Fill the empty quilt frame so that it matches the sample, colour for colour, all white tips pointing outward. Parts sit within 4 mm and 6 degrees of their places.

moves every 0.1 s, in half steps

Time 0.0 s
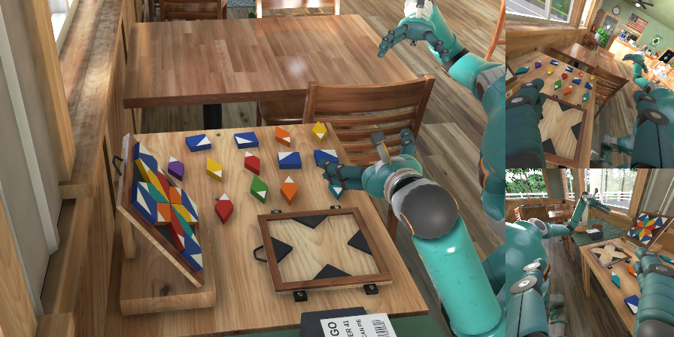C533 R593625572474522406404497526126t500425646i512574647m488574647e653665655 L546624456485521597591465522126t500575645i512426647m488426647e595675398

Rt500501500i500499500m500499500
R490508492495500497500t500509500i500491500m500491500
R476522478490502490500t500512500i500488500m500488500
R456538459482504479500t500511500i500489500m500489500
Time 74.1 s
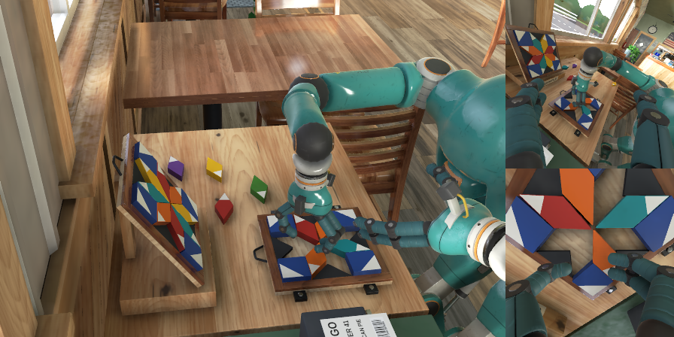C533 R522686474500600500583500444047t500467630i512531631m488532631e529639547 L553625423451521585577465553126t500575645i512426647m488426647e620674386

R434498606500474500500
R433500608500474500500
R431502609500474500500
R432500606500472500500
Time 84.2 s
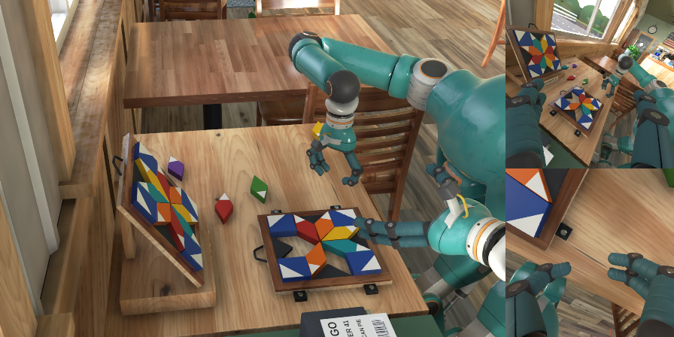C533 R545686528500600499430501572048t500467630i512531631m488532631e534635605 L553625423451521585577465553126t500575645i512426647m488426647e620674386

R500502628502440500500e596468633
R499498626500442500500e621456624
R499500626500442500500
R502504628502440500500
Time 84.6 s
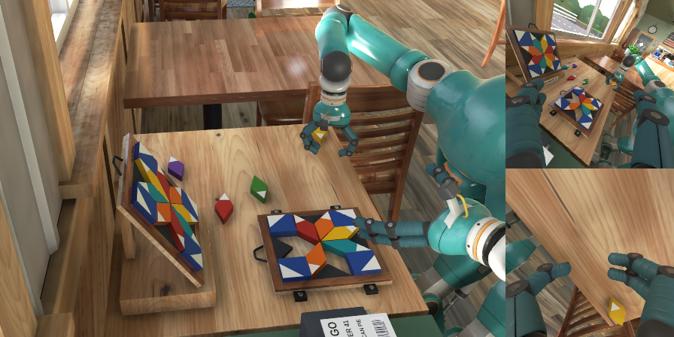C533 R545686560500600499404501529048t500467630i512532631m488532631e560625633 L553625423451521585577465553126t500575645i512426647m488426647e620675386

R500504628502440500500
R499508626500440500500
R500508620500442500500e632458520
R500508606502450502500e599478508
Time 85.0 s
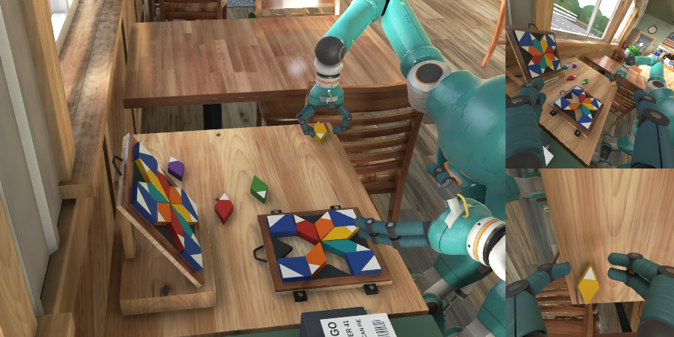C533 R545688588501600499401500485048t500467630i512532631m488532631e593613643 L553624423451521585577465553126t500575645i512426647m488426647e620674386

R498508588502458502500
R499506557500472500500
R500502533500484500500
R501502514
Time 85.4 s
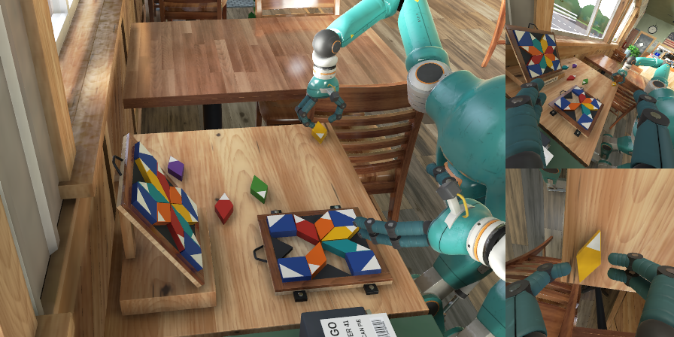C533 R545689602500600499407500464048t500467630i512532631m488532631e604611643 L553624423451521585577465553126t500575645i512426647m488426647e620674386

hold
hold
hold
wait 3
R499504496
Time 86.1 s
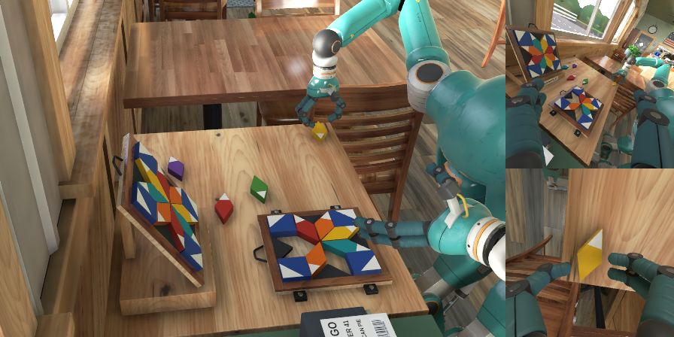C533 R545689602500600500407500463048t500467630i512532631m488532631e604611643 L553624423451521585577465553126t500575645i512426647m488426647e620674386

R501508494500502500500
R501514494500504500500
R501518496
R502520498
